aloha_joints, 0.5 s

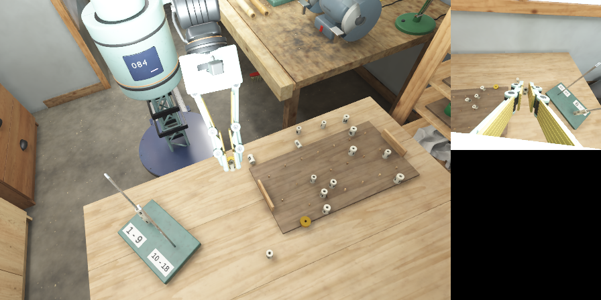R joints -18 39 137 31 -38 -1, 750 126 266, 66 -12 -74, -20 -98 -2, 14. Torso joints 240. Camera 1100 46 805, -57 12 -81, 36 93 -12
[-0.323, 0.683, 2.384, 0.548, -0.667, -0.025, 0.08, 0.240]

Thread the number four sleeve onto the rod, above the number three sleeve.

[-0.256, 0.585, 2.389, 0.981, -0.629, -0.207, 0.00, 0.240]
